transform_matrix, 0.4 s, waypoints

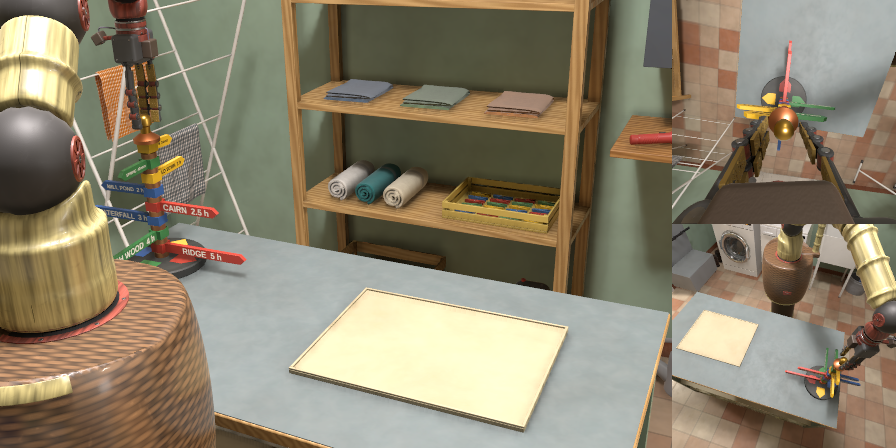R 806 193 1173, 0 0 -100, -100 9 0, 50. Base. Camera -776 -513 1619, 90 17 -39, 17 -99 -4
matrix: -0.094 -0.996 -0.004 0.806 -0.996 0.094 -0.003 0.193 0.004 0.004 -1.000 1.173; gripper: 0.050
base: 0.000 0.000 0.000

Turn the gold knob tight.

matrix: -0.096 -0.995 -0.002 0.786 -0.995 0.096 -0.002 0.190 0.003 0.002 -1.000 1.213; gripper: 0.078
